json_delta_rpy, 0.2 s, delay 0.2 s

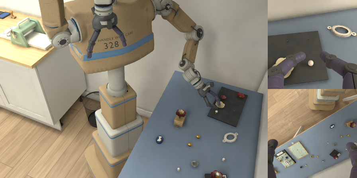R 299 -175 608, 0 0 -100, 0 100 0, 126, tips 0 -74 146, 0 74 147. L 419 429 79, 75 32 -58, 39 -92 0, 25, tips 0 21 146, 0 -20 147. Base. Camera 1043 -509 1148, -63 38 -68, 52 85 0

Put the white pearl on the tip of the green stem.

{"right": {"position": {"x": -0.1, "y": -0.3, "z": 0.0}}, "left": {"position": {"x": 0.3, "y": 0.8, "z": -1.9}, "rotation": {"roll": -0.1, "pitch": -0.1, "yaw": 0.5}, "grip": 0.19}}
